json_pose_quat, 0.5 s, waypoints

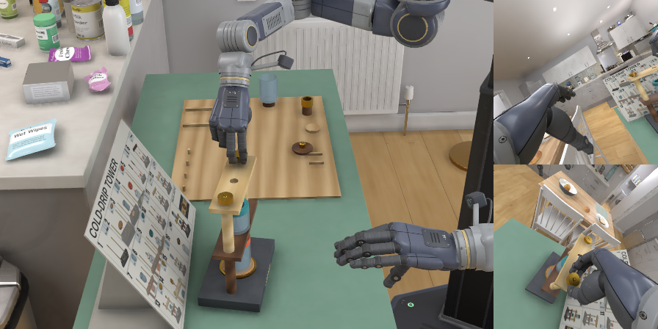R 491 -432 271, -3 -1 -100, 93 36 -4, 21, tips 14 28 124, 25 64 126, 6 65 125, -10 40 60, -21 39 55. L 711 -67 289, 26 -68 -69, -43 56 -71, 96, tips 15 12 123, 21 -106 124, 4 -106 125, -13 -107 122, -28 -104 102. Base. Camera 1501 203 1013, -72 -44 -54, -50 86 -3
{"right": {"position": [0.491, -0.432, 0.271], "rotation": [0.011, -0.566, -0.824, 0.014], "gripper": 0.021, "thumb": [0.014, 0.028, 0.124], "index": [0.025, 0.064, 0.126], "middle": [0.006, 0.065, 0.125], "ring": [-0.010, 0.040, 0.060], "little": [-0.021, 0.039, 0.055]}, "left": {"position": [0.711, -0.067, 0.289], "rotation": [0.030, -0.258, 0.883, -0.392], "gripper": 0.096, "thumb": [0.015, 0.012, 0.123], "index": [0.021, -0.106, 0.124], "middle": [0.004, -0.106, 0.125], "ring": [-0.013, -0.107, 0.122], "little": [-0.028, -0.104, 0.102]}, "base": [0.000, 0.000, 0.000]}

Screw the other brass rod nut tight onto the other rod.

{"right": {"position": [0.491, -0.431, 0.271], "rotation": [0.016, -0.845, -0.534, 0.010], "gripper": 0.006, "thumb": [0.018, 0.045, 0.119], "index": [0.022, 0.053, 0.122], "middle": [0.006, 0.058, 0.123], "ring": [-0.010, 0.042, 0.056], "little": [-0.021, 0.041, 0.051]}, "left": {"position": [0.712, -0.067, 0.289]}}
